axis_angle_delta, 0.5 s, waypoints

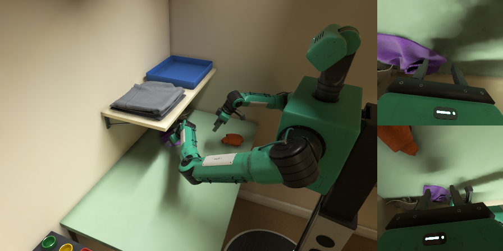R 527 -228 164, 40 15 -90, -33 94 1, 50. L 747 -99 42, 61 -11 -79, 18 98 0, 60. Base. Camera 63 836 953, 43 -71 -56, -85 -53 2

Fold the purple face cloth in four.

right position: 0.0 0.0 0.0; rotation: -0.40 -0.89 0.20 0.1
left position: 1.7 -0.3 -2.4
base: 0.0 0.0 0.0
